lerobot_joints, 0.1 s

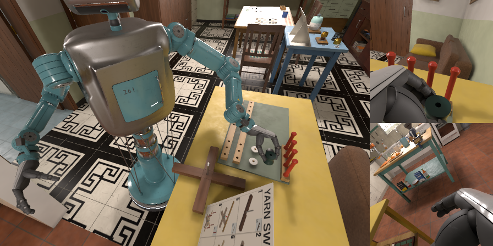R joints -52 6 47 130 76 -29 52, 243 -455 108, 83 44 -35, 35 -89 -30, 96, tips 15 -12 123, 21 106 124, 4 106 125. L joints 46 48 -64 97 -2 -61 146, 608 293 82, 68 -35 -64, -46 -89 0, 26, tips 15 -25 124, 22 -65 126, 5 -67 125. Torso joints 363. Base. Camera 759 -207 678, -60 41 -69, 59 81 -4
{"right_j1.pos": -52.4, "right_j2.pos": 5.5, "right_j3.pos": 47.4, "right_j4.pos": 129.5, "right_j5.pos": 76.1, "right_j6.pos": -29.4, "right_j7.pos": 51.8, "right_grip.pos": 100, "right_thumb_x.pos": 15.0, "right_thumb_y.pos": -12.0, "right_thumb_z.pos": 123.1, "right_index_x.pos": 21.2, "right_index_y.pos": 105.6, "right_index_z.pos": 124.3, "right_middle_x.pos": 4.0, "right_middle_y.pos": 106.3, "right_middle_z.pos": 125.3, "left_j1.pos": 45.8, "left_j2.pos": 47.5, "left_j3.pos": -63.8, "left_j4.pos": 96.8, "left_j5.pos": -2.1, "left_j6.pos": -61.0, "left_j7.pos": 145.9, "left_grip.pos": 27, "left_thumb_x.pos": 14.9, "left_thumb_y.pos": -24.6, "left_thumb_z.pos": 124.5, "left_index_x.pos": 21.8, "left_index_y.pos": -64.5, "left_index_z.pos": 125.7, "left_middle_x.pos": 4.6, "left_middle_y.pos": -67.0, "left_middle_z.pos": 124.6, "t1.pos": 362.6, "forward.pos": 0.0, "left.pos": 0.0, "turn_left.pos": 0.0}

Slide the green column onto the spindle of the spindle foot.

{"right_j1.pos": -52.3, "right_j2.pos": 5.6, "right_j3.pos": 47.3, "right_j4.pos": 129.4, "right_j5.pos": 76.1, "right_j6.pos": -29.3, "right_j7.pos": 51.7, "right_grip.pos": 100, "right_thumb_x.pos": 15.0, "right_thumb_y.pos": -12.0, "right_thumb_z.pos": 123.1, "right_index_x.pos": 21.2, "right_index_y.pos": 105.6, "right_index_z.pos": 124.3, "right_middle_x.pos": 4.0, "right_middle_y.pos": 106.3, "right_middle_z.pos": 125.3, "left_j1.pos": 48.4, "left_j2.pos": 49.0, "left_j3.pos": -63.5, "left_j4.pos": 106.4, "left_j5.pos": 2.2, "left_j6.pos": -67.9, "left_j7.pos": 141.5, "left_grip.pos": 12, "left_thumb_x.pos": 17.1, "left_thumb_y.pos": -46.1, "left_thumb_z.pos": 118.5, "left_index_x.pos": 20.8, "left_index_y.pos": -48.8, "left_index_z.pos": 120.7, "left_middle_x.pos": 4.1, "left_middle_y.pos": -62.5, "left_middle_z.pos": 123.3, "t1.pos": 363.4, "forward.pos": -0.1, "left.pos": 0.0, "turn_left.pos": 0.0}
